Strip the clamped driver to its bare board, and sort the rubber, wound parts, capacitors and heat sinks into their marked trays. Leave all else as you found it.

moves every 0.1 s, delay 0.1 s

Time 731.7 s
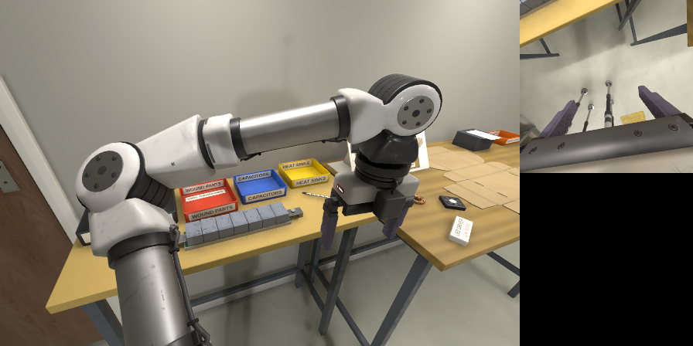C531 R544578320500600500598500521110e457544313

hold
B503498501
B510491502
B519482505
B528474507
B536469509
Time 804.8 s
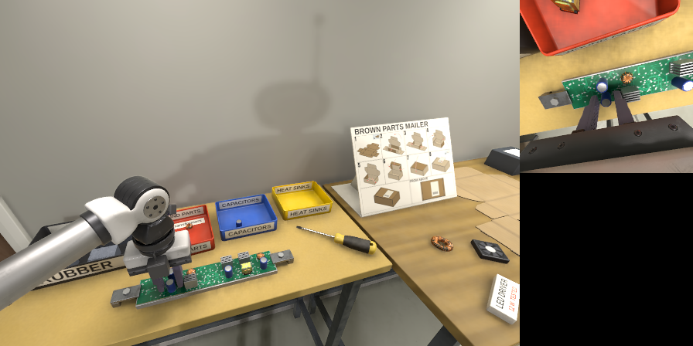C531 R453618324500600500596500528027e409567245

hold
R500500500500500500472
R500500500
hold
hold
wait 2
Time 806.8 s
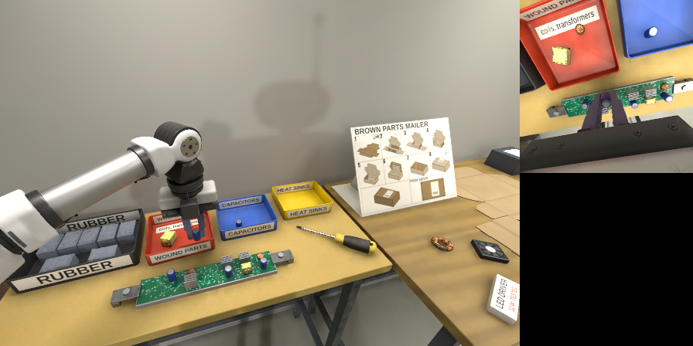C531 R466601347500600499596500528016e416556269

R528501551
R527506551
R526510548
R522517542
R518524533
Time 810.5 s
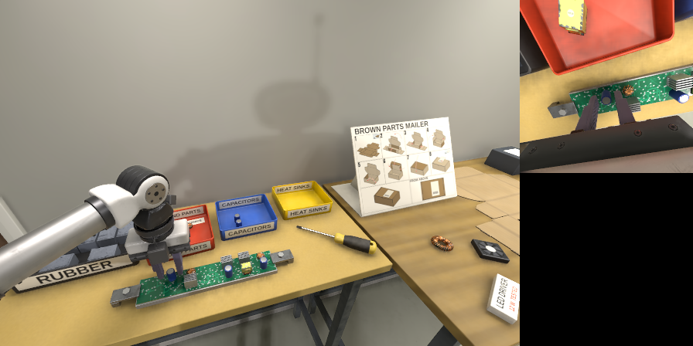C531 R451617330500600500596500527029e410565250

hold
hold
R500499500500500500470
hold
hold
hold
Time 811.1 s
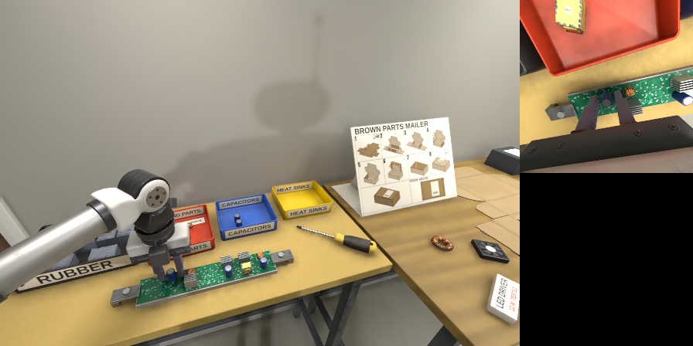C531 R451618330500600500596500527023e410566250

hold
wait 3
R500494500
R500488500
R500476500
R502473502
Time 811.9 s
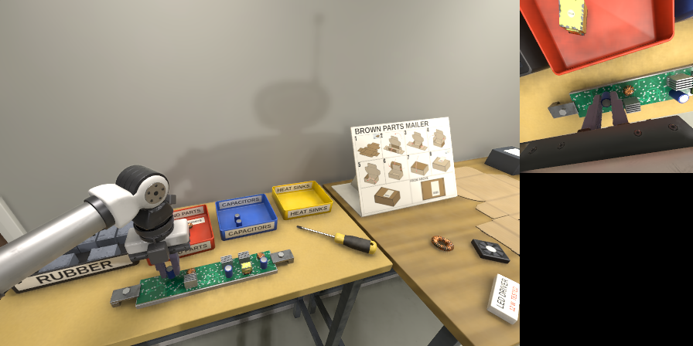C531 R451614330500600500596500527016e410565250

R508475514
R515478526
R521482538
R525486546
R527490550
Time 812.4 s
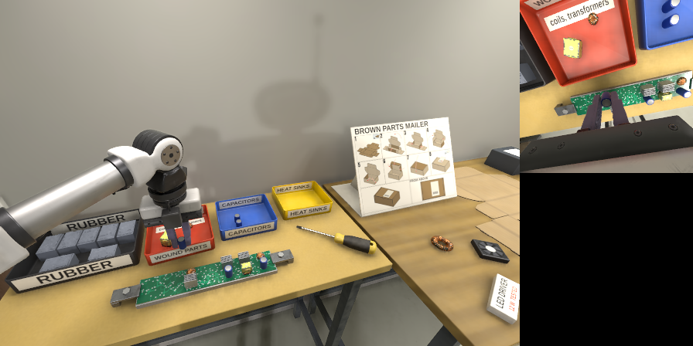C531 R458602343500600499596500527017e413558262

R528493550501499500500
R528497550
R528501551
R528506551
R526510548
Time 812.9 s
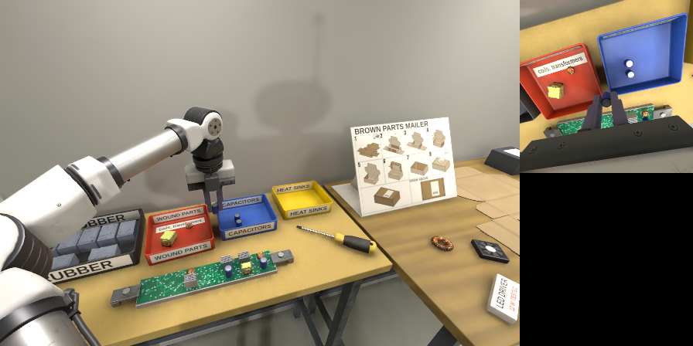C531 R473600369500600499596500528016e426555290

R522517542
R518523533
R510532519
R503537507
R499533500
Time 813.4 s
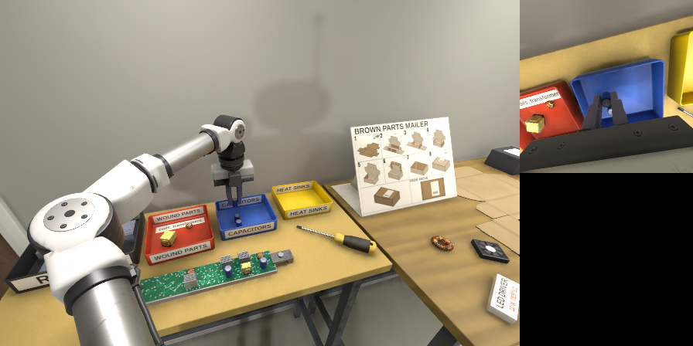C531 R482612386500600500596500528016e438561307

R499523500500500500511
R500512500
hold
hold
hold
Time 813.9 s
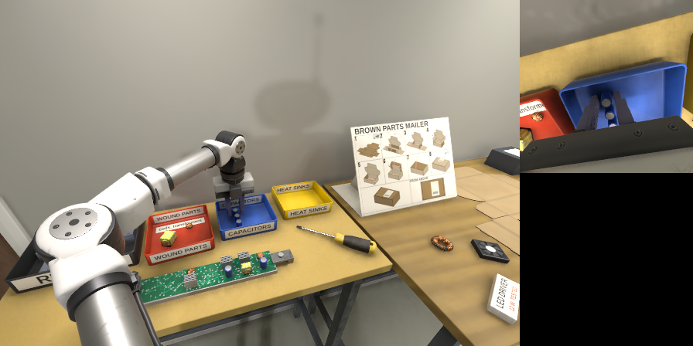C531 R482620386500600500596500528027e437566308

hold
R500484500
R499469497500500500509
R496466486
R491474473e485482477
R487482460
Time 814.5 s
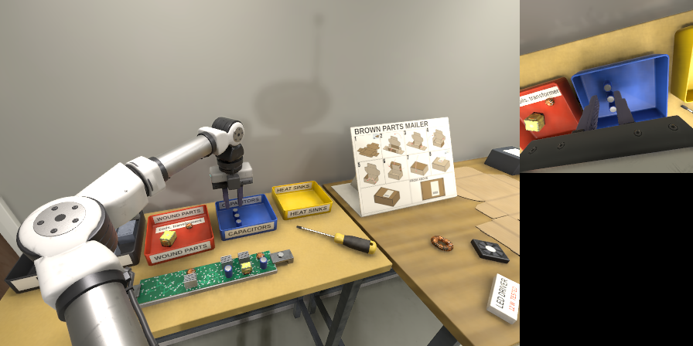C531 R481609382500600500596500528034e436561306

R485487452
R483492447
R482497445
R482501444
R483503445
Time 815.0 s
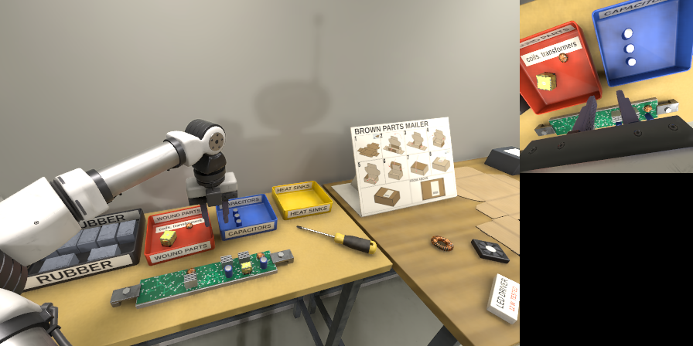C531 R472604356500600501596500528036e422555284

R483506446
R483509448
R486513455
R489515465e491508464
R494519480e494509479
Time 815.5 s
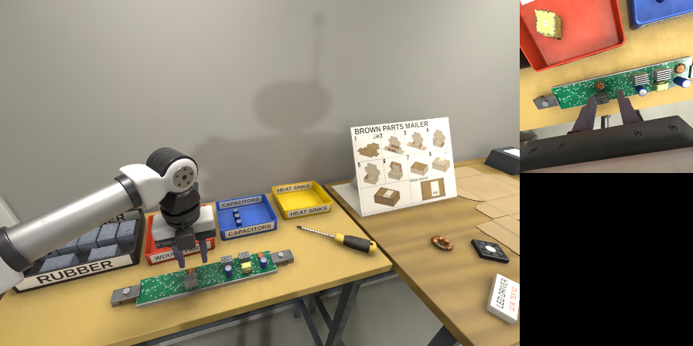C531 R464609330500600500596500528036e412559258

R497520493e497508493
R500519500
R500514501500501500500
R500507500
hold
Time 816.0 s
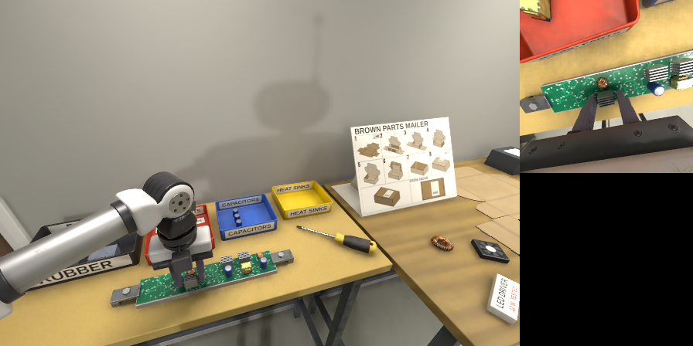C531 R463617326500600500596500527036e410563253

R500500500
R500500500500500500477
hold
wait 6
R500494500
R500488500
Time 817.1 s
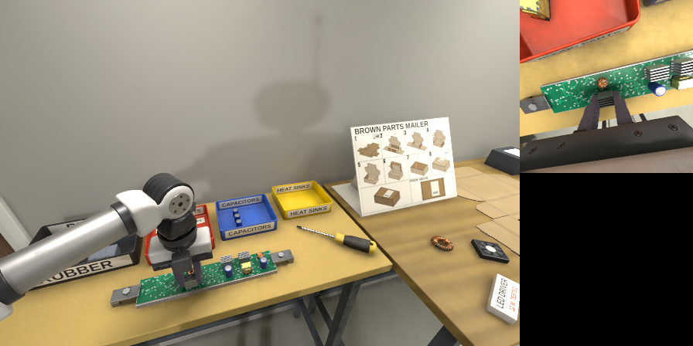C531 R463618326500600500596500527025e410563253

R500477500
R502474501
R509475509
R518480518
R528485527
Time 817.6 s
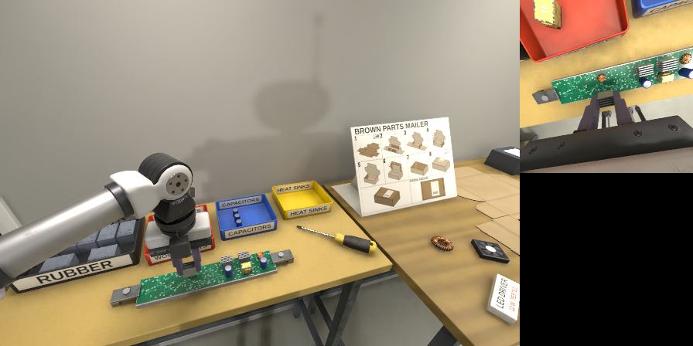C531 R464607328500600500596500527025e412558254

R534488533
R538491537
R540493539
R541495540e529489550
R542496541501501500500e530499551
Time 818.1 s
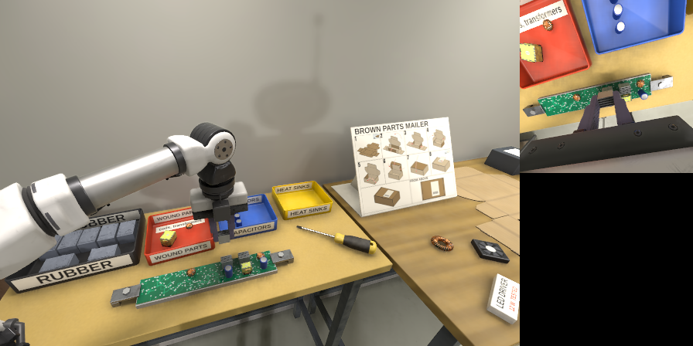C531 R482601345500600499596500527025e421552279

R542498541e531510552
R541499541e534511549
R541499541e538504543
R541499540
R541501541
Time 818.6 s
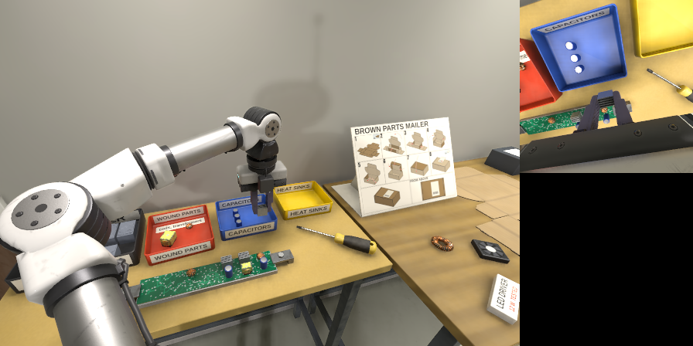C531 R504600367500600500597500526025e439553305

R540503541500501500500
R539507539
R536511535
R530516530
R522522524
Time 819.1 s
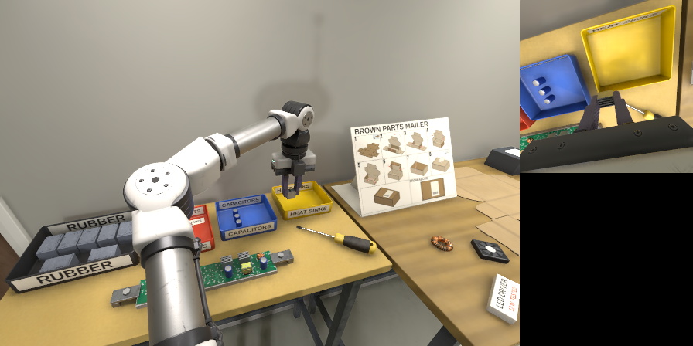C531 R525602388500600499597501525025e464557323

R512531513
R503537505
R499533501
R499523500501500500510
R500511499500500500507
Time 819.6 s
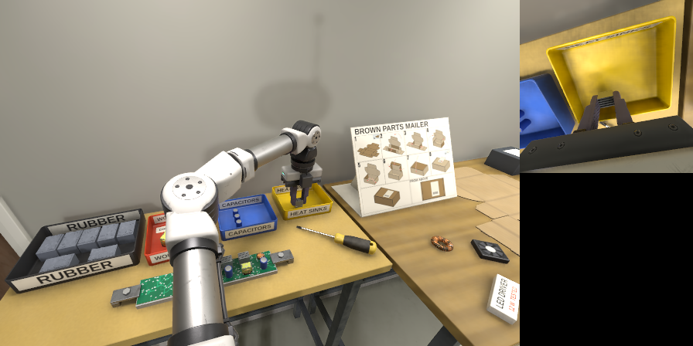C531 R532618394500600500597500525025e471565328

hold
hold
hold
hold
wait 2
R500484500
